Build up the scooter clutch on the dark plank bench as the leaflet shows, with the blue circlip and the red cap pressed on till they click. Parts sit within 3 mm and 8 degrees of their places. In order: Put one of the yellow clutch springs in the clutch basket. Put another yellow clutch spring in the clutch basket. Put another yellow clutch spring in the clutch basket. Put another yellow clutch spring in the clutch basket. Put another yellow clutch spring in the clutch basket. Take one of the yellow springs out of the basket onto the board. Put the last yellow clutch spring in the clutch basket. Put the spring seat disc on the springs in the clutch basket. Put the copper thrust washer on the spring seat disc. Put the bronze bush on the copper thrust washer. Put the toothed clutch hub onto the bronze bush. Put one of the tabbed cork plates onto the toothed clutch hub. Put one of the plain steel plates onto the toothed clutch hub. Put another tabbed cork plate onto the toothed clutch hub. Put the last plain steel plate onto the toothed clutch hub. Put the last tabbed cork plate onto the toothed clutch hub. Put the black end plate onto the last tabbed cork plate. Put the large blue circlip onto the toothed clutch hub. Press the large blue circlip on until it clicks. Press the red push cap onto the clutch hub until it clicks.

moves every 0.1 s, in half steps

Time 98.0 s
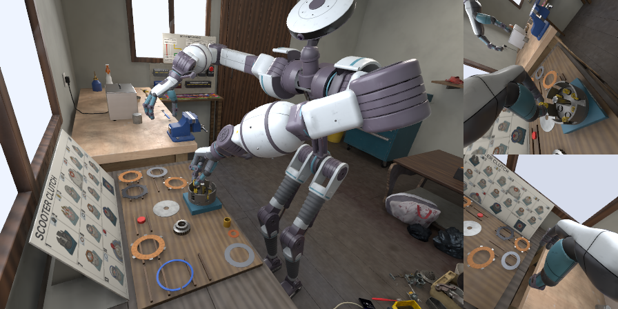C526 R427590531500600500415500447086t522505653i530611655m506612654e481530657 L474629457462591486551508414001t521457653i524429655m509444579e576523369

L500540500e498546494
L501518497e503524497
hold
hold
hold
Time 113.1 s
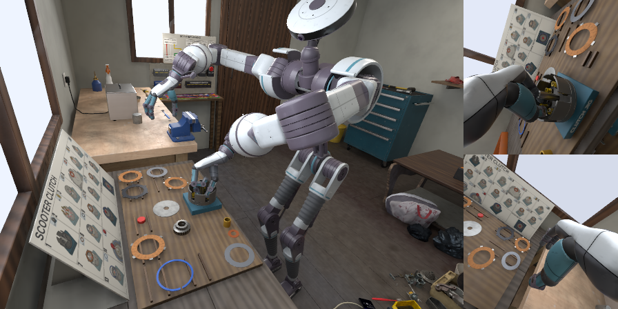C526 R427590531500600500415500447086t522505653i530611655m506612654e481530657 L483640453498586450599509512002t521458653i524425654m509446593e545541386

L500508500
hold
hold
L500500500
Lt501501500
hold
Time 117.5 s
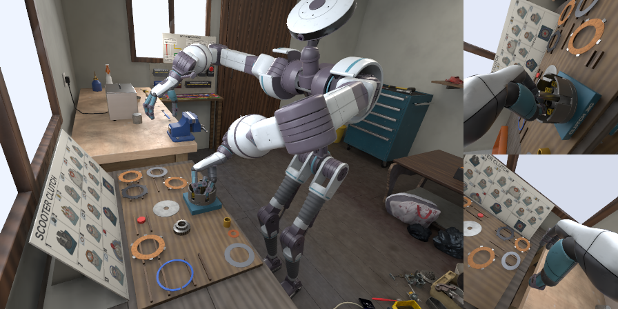C526 R427590531500600500415500447086t522505653i530611655m506612654e481530657 L482641452501587450598509518000t522454652i525429654m509446584e545543386

L498498501m500500502
Lm500500503
L499496503m500500504
L499498503t500502500i500499500m500500503
L498498505m500500503
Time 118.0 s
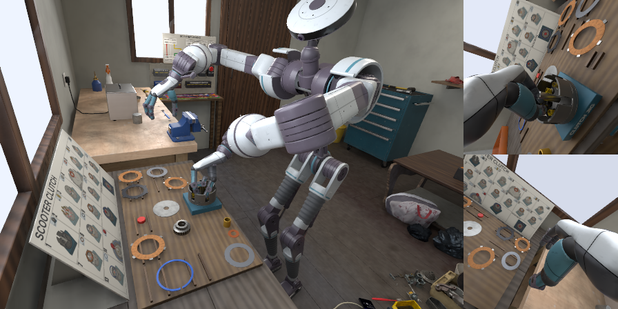C526 R427590531500600500415500447086t522505653i530611655m506612654e481530657 L482640452501587450598509518000t522456653i524427654m509446588e544543386

Lt500503500i500498500m500501504
Lm500500503
Lm500500503
hold
hold
L502502499500504500500
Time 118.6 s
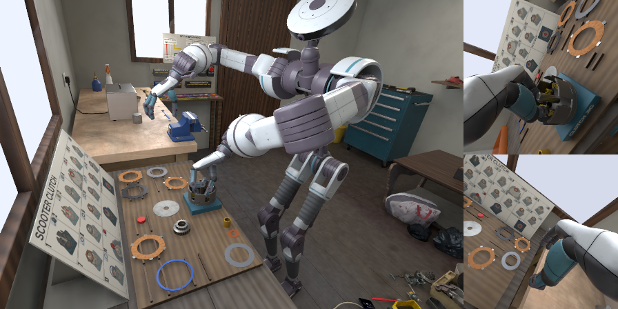C526 R427590531500600500415500447086t522505653i530611655m506612654e481530657 L482640452501587450598509518002t521459653i524426654m509446593e544543387

L504502499500510500500
L503504497
L501502497500504500500
L501504497
L499502498
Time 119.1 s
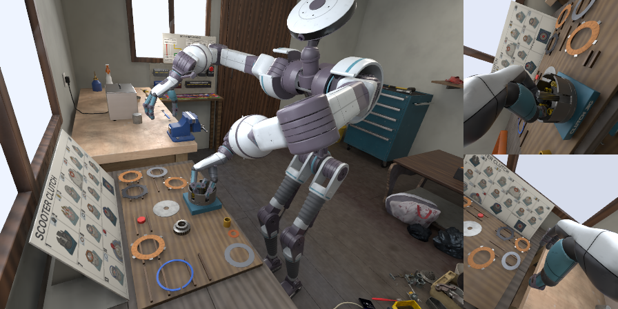C526 R428590531500600500415500447086t522505653i530611655m506612654e481530657 L482641452499587450599509513002t521459653i524426654m509446593e546543385

L499502498
L500500496
hold
L501500497
Li500500501
L500500496
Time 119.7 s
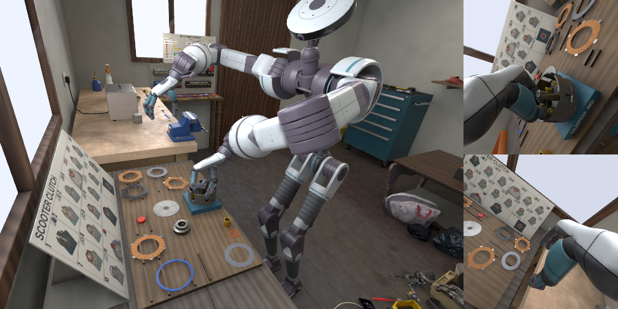C526 R427590531500600500415500447086t522505653i530611655m506612654e481530657 L482641451499587450599509513002t522458653i524425655m509446593e546543385

Li499499500
L500500500t499499500i500501499m500500499
Lm500500498
Lm500500497
hold
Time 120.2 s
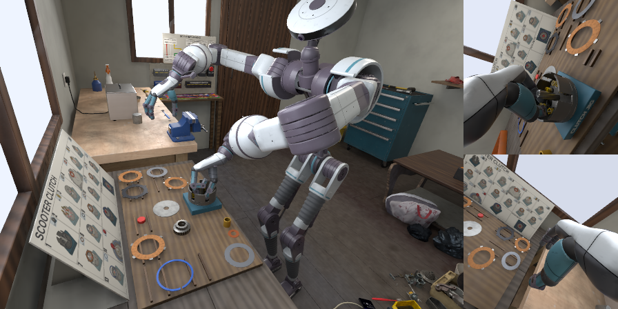C526 R427590531500600500415500447086t522505653i530611655m506612654e481530657 L482641451499587450599509513000t522457653i524427654m509446591e546543385

hold
Lm500500499
Lt500499500
Lm500500499
L499500498t500501501i500497501m500500503
Lt500501500i500498501
Lt500498500i499500500m500500501
Li500501500m500500498
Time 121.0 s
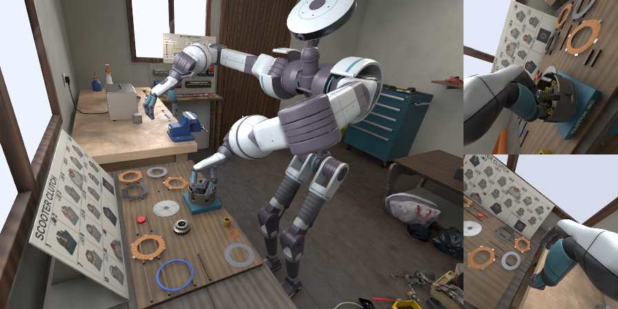C526 R427590531500600500415500447086t522505653i530611655m506612654e481530657 L482641451499587450599509513001t522457653i524426655m509446592e546543385

Li500501500m500500497
Lm500500497
Lt500498500i500501500
hold
Lt500498499
hold
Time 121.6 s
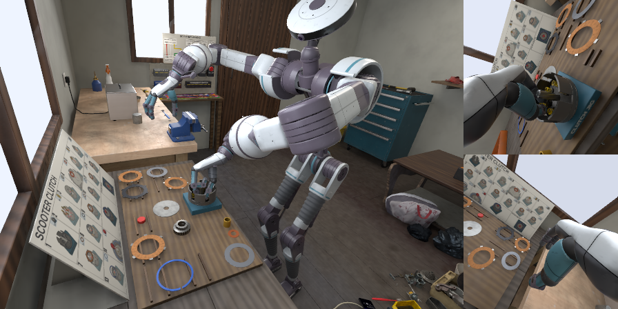C526 R427590531500600500415500447086t522505653i530611655m506612654e481530657 L482641451499587450599509513000t522455653i524427655m509446588e546543385

hold
hold
L499500503
L498500505
L496500508m500500501
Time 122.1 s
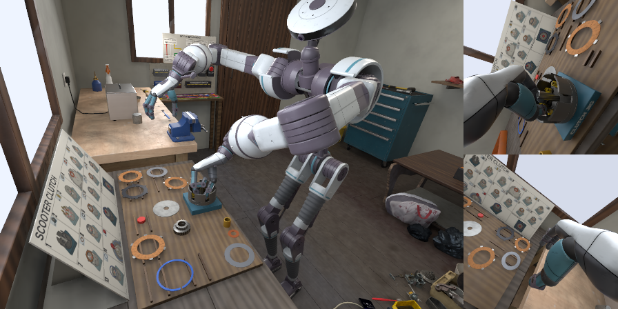C526 R427590531500600500415500447086t522505653i530611655m506612654e481530657 L482641452499587450599509513000t522455653i524427655m509446588e546543385

L497500510
hold
L500498504t499502501i499499501m500500504
Li499499500
Lt499500500i500501499m500500501
Lt500499500i500502500m500500501
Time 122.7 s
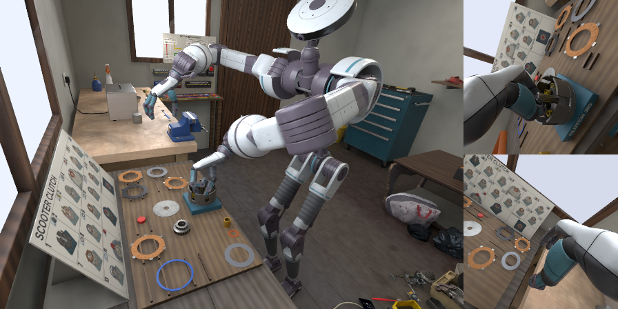C526 R427590531500600500415500447086t522505653i530611655m506612654e481530657 L482641453499587450599509513000t521455653i524428654m509446592e545543386

Lt500497499i500503499m500500499
L501500504500506500500t501494498i501506498m500500497
L504500505500510500500t500500501i500501500m500500501
Lt500498501i500500501
Li500500502
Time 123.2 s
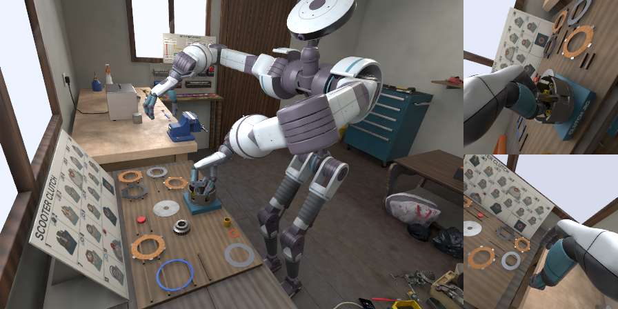C526 R428590531500600500415500447086t522505653i530611655m506612654e481530657 L482641454497587450599509509000t522452653i524430655m509446593e546543385

Lt500495500i500503501
Li501505500
Lt500496499i501505499m500500499
Lt500492497i501508497m500500496
Lt500495499i500505499
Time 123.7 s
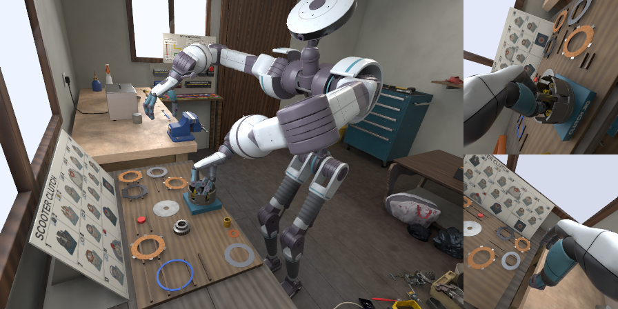C526 R427590531500600500415500447086t522505653i530611655m506612654e481530657 L482641454497587450599509509000t521449653i525433655m509446591e546543385

Lt500495499m500500496
Lm500500497
Li501506498m500500497
L500502500
L501502497i501505498
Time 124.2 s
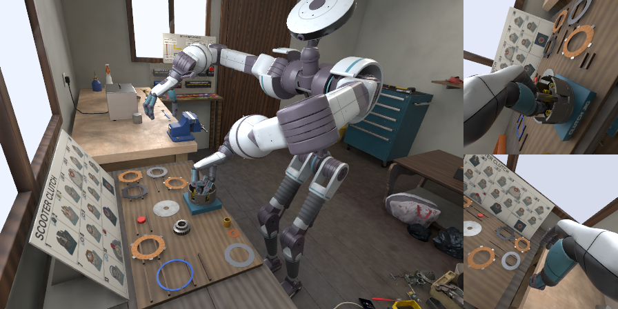C526 R427590531500600500415500447086t522505653i530611655m506612654e481530657 L482641454497587450599509509000t521449654i525433656m509446586e546543385

Lt500497499i501504499
hold
L499500496t500496498
L499500496498500501500
hold
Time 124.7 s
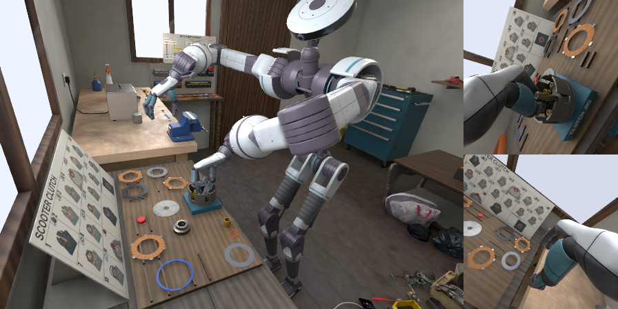C526 R427590531500600500415500447086t522505653i530611655m506612654e481530657 L482641453497587450599509509000t521449653i525433656m509446586e546543385

L501500497t501495498i501505498
Lt501496499m500499498
L500500496m500499499
Li500505499
L500500500t500494499i500506499
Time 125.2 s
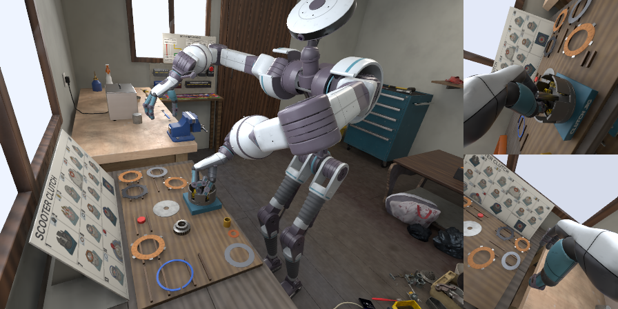C526 R427590531500600500415500447086t522505653i530611655m506612654e481530657 L482641453496586450599509509000t522449653i525434656m509445585e546543385

hold
Lm500500499
hold
hold
hold
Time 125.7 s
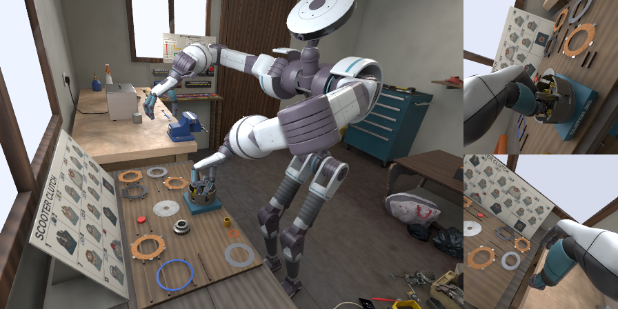C526 R427590531500600500415500447086t522505653i530611655m506612654e481530657 L482641453497586450599509509000t521449654i525434655m509445584e546543385

L502498499504502500500
L502498499508502499500t501493498i501506498m500500499
L501496497509500501500t501492498i501507498m500500498
L502496499509500501500t501491497i501508497m500500497
L502496499511500502500m500500497
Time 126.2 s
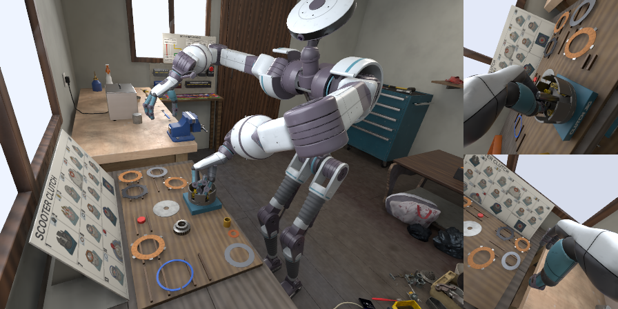C526 R427590531500600500415500447086t522505653i530611655m506612654e481530657 L482640453497590456599508510000t521449654i525434655m509445582e549543382

L501496497511502500500t501490497i501509497m500499497
hold
L499498498503500501500t501492498i501509498m500499500
Lm500501501
Lm500501502
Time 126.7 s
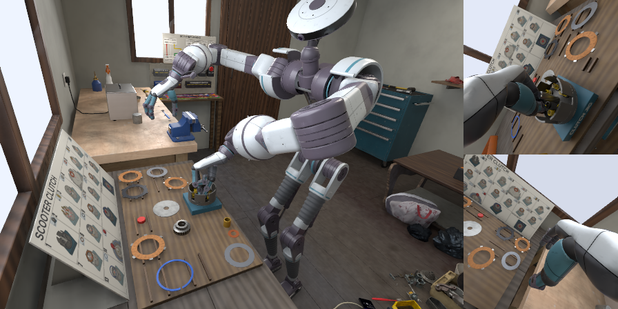C526 R427590531500600500415500447086t522505653i530611655m506612654e481530657 L482640453496591459599509510000t521449654i525434655m509445580e553543380

L500500500
Lt501493498i501506498
Li501505498m500500502
L501498497504500500500m500500503
L501498497511500500500t501492498i501506498
L501496497515500501500t501491498
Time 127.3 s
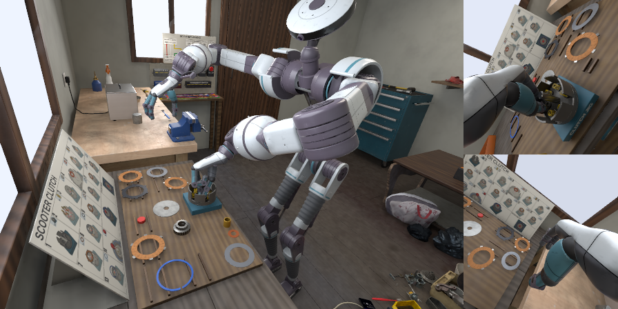C526 R427590531500600500415500447086t522505653i530611655m506612654e481530657 L482640453496593462599508510000t521450654i525436655m509445584e555543379

L500496496518500502500t501490497i501506498
L500496496518500502500t501491498i500505499e537496478
L500498496517502500500t501498498i500499500m500501503
L501498497511500500500t501498499m500501505
Lt501497499i500503499m500500506
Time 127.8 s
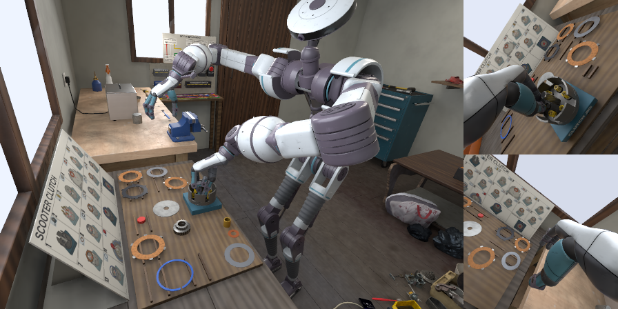C526 R428590531500600500415500447086t522505653i530611655m506612654e481530657 L482639452496597475599507511000t521450654i525433655m509446587e563543374

L500500500t501494498i501506498m500500502
Li501507498m500500498
Lt501494498
Lt501493498i501508498m500500496
Lt501492498m500500496
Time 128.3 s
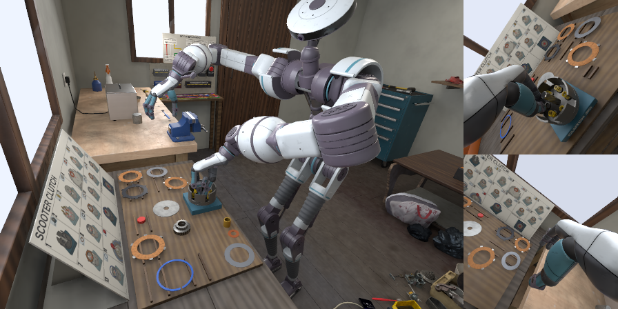C526 R427590531500600500415500447086t522505653i530611655m506612654e481530657 L482639452495597475599508511000t521449653i525434655m509446587e563543374

Lt501493498i501507498
L501500502t501498499i500502499m500499500
L500498504t501498500i500501500m500500504
L500492504m500500506
L499484503m500500506
